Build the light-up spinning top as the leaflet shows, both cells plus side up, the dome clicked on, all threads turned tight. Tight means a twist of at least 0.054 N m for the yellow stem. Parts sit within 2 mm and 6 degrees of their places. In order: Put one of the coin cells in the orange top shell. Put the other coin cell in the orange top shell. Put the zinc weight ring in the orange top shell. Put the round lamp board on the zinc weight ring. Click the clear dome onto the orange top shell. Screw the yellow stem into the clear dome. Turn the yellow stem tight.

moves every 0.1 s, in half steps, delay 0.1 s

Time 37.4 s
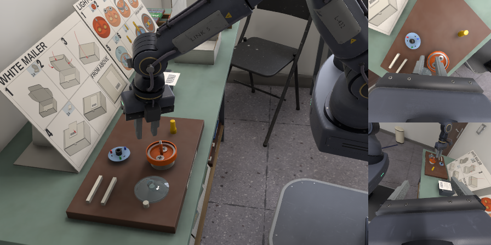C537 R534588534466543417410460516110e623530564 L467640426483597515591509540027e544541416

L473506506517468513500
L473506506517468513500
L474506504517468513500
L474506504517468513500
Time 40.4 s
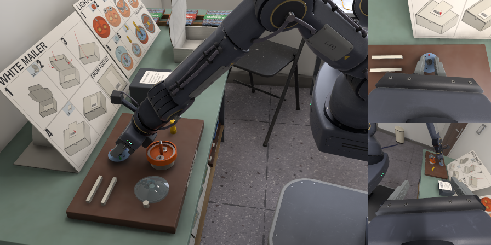C537 R534588534466543417410460516110e623530564 L447654429438576520530500595023e536553406

hold
hold
hold
hold
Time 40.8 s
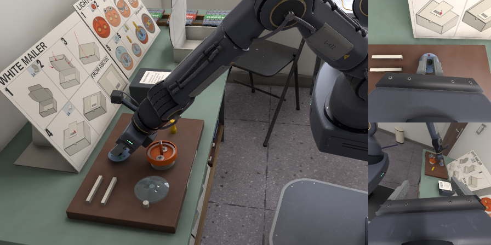C537 R534588534466543417410460516110e623530564 L447654430437576519529500596015e536553407

hold
L502494499
L506478500
L515458498
L542446494
L569442488
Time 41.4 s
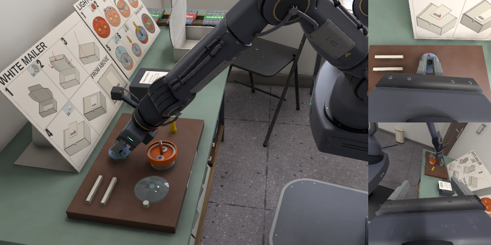C537 R534588534466543417410460516110e623530564 L448649429437576519529500596015e541547408

L584440484502498501500
L587440483
L584444484500498500500
L582450485
